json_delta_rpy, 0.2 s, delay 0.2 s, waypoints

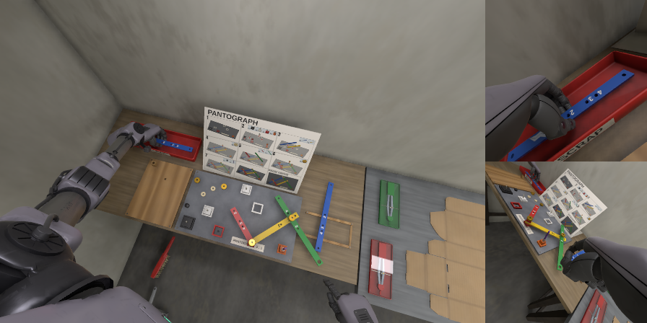R 251 -270 166, 0 0 -100, 70 71 0, 0, tips 33 78 95, 26 110 121, 5 40 64, -11 37 59, -27 36 54. L 384 608 9, 5 -9 -99, -97 -24 -3, 16, tips 15 -31 124, 22 -63 126, 5 -61 125, -12 -60 121, -30 -56 109. Base. Head 35 68. Camera 207 33 939, 31 22 -93, 57 -82 0

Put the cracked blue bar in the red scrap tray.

{"right": {"position": {"x": -0.2, "y": 0.1, "z": -0.1}, "thumb": {"thumb_x": -0.3, "thumb_y": 0.1, "thumb_z": -0.5}, "index": {"index_x": -0.2, "index_y": -0.9, "index_z": 0.6}, "middle": {"middle_x": 0.0, "middle_y": 0.2, "middle_z": 0.6}, "ring": {"ring_x": 0.1, "ring_y": 0.0, "ring_z": -0.1}, "little": {"little_x": 0.3, "little_y": 0.1, "little_z": -0.1}}, "left": {"position": {"x": -0.2, "y": 0.3, "z": -1.5}, "rotation": {"roll": 0.1, "pitch": 0.2, "yaw": -0.1}, "grip": 0.19, "thumb": {"thumb_x": 0.0, "thumb_y": 1.0, "thumb_z": 0.0}, "index": {"index_x": 0.0, "index_y": -1.0, "index_z": 0.0}, "middle": {"middle_x": 0.0, "middle_y": -1.0, "middle_z": 0.0}, "ring": {"ring_x": 0.0, "ring_y": -1.0, "ring_z": 0.0}, "little": {"little_x": 0.0, "little_y": -2.0, "little_z": 0.0}}, "base": {"forward": 0.1, "left": 0.5, "turn_left": 0.0}}
